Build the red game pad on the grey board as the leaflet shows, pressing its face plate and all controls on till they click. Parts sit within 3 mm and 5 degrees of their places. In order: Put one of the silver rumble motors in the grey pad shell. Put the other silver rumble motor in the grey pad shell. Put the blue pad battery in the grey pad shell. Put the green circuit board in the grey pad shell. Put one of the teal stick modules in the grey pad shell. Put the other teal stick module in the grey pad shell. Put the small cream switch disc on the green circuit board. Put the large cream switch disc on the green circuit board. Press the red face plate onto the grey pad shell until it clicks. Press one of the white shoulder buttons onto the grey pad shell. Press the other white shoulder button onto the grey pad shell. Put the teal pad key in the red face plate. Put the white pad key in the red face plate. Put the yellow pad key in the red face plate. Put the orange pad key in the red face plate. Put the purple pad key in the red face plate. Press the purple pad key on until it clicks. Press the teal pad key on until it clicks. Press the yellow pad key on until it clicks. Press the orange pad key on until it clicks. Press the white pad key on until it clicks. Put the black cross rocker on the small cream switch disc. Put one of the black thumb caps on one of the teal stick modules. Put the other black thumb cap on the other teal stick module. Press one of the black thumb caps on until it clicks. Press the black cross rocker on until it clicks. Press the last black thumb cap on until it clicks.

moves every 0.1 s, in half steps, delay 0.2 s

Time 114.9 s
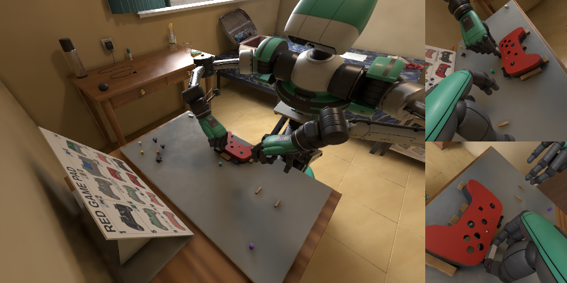C542 R499625382499600500572501430011t515528624i515564625m507545563r490543556l478541551e485583480 L540609344500600499583500445078t515500624i524407625m506406625r490460566l479461560e642568322

R502502500
R500502502
R500504502
R500504500
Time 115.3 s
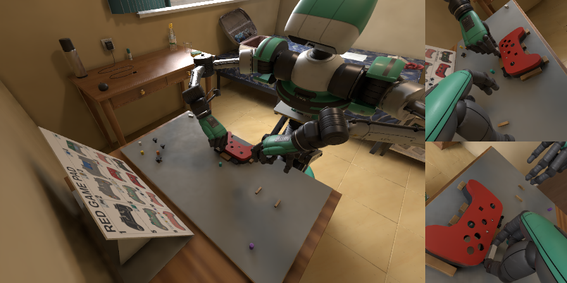C542 R500626382499600500572500430011t515528624i515564625m507545563r490543556l478541551e485583480 L540609344500600499583500445078t515500624i524407625m506406625r490460566l479461560e642568322

R500504500
hold
R502502500
hold
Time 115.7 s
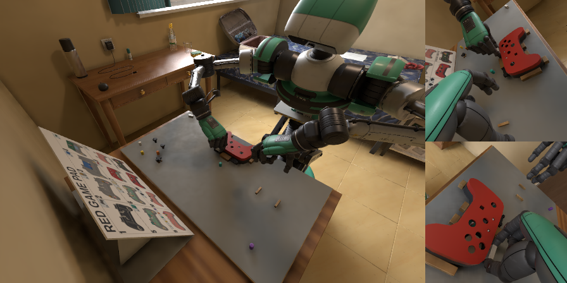C542 R499627382499600500572500430011t515528624i515564625m507545563r490543556l478541551e485583480 L540609344500600499583500445078t515500624i524407625m506406625r490460566l479461560e642568322

hold
R500502500
R500504500
R500506502
R500508502
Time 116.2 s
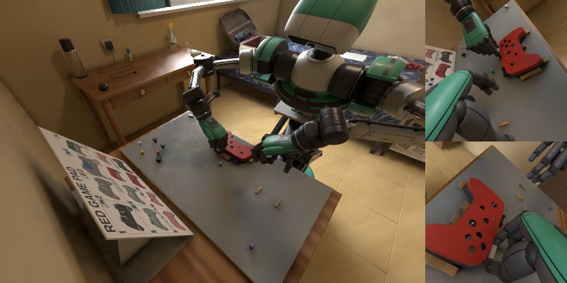C542 R500627382499600500572500430011t515528624i515564625m507545563r490543556l478541551e485583480 L540609344500600499583500445078t515500624i524407625m506406625r490460566l479461560e642568322

R500510500
R500512500
hold
R500508502
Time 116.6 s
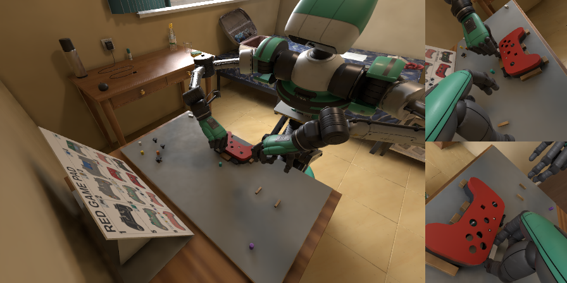C542 R500627382499600500572500430011t515528624i515564625m507545563r490543556l478541551e485583480 L540609345500600499583500445078t515500624i524407625m506406625r490460566l479461560e642568322

R500506502
R500502502
R500500502
R500498502 L500498500
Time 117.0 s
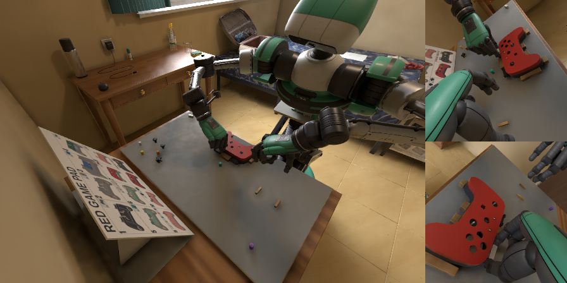C542 R500628382499600500572500430011t515528624i515564625m507545563r490543556l478541551e485583480 L540609345500600499583500445078t515500624i524407625m506406625r490460566l479461560e642568322

hold
R500498500
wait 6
Rt500506499i501494499
Rt499500500i500499500
Rt500499500i500501500
Rt500498500i500501500
R500498500t500498500i500502500
